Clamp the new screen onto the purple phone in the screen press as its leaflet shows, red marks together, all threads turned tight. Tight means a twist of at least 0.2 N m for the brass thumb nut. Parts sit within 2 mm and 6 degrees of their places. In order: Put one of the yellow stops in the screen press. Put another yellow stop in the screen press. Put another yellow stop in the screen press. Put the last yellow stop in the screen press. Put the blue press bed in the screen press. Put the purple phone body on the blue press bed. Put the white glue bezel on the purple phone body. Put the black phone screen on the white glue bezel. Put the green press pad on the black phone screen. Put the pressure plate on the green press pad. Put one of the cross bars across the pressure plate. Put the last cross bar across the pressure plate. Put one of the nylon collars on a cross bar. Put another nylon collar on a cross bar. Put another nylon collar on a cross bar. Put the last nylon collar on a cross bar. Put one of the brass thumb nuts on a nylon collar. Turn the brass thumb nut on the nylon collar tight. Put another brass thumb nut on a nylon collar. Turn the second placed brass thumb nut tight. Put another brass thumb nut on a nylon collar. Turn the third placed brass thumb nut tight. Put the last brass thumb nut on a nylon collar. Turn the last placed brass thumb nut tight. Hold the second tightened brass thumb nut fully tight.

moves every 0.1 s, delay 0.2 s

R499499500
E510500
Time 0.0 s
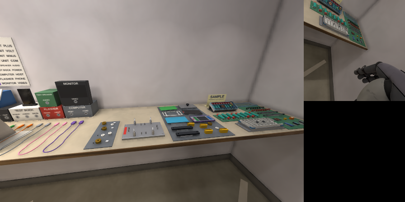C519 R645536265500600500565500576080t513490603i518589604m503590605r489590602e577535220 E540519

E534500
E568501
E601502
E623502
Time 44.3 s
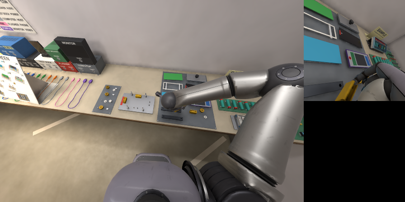C558 R534628318500600500584500555022t513515604i512562605m505538553r492535548e574542287 E502558

R451497520500466501500
R449497521500467501500
R447498522500469501500e477504512
R446501522501472500500e474508514
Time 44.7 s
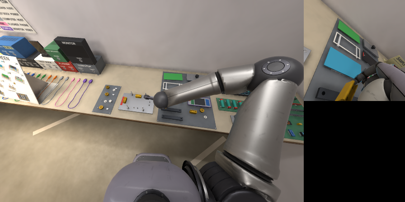C558 R519627324501600499557500582022t513515604i512562605m505538553r492536547e566541291 E502558

R447508521501474500500
R456517518501479501500
R469526512500486501500
R483527506500492501500
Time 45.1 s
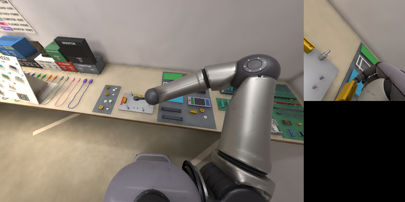C558 R503628332501600500528500596022t513515604i512562605m505538553r492536547e558543295 E502558

R493519502
hold
hold
hold
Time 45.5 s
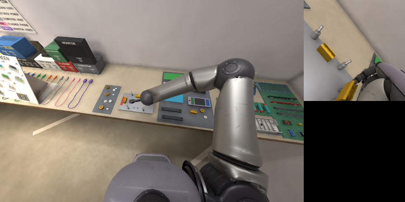C558 R495635335500600500515500599022t513515604i512562605m505538553r492536547e553548299 E502558

hold
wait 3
Rt500515497r500501499
hold
hold
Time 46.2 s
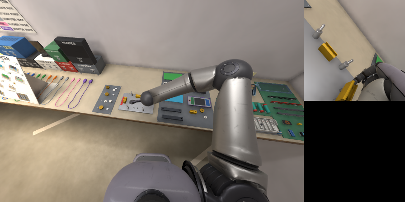C558 R495636335500600500515500599022t513515604i512562605m505538553r492536547e552549299 E502558

R499500500
R499502500500499500500
R499506500
R499511499
R499513499
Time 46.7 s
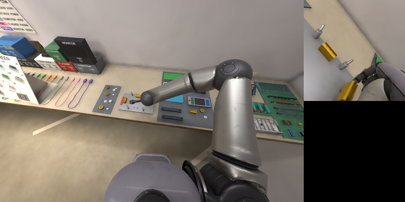C558 R495636335500600500515500599022t512515604i512562605m505538553r492537546e552549299 E502558

R499514499
hold
hold
R500502499
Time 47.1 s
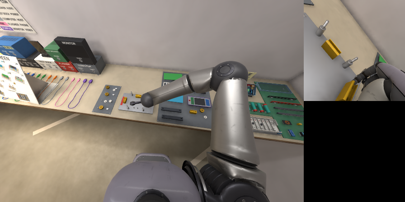C558 R495640335500600500514500599022t512515604i512562605m505538553r492537546e551551300 E502558

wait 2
Rt500511498i502488498
Rt500504500i501496500
R500500500t500499500i500501500
Rt500498500i500502500
Rt500497500i500503500
R500498500t501503500i501496500m500499510r500497509
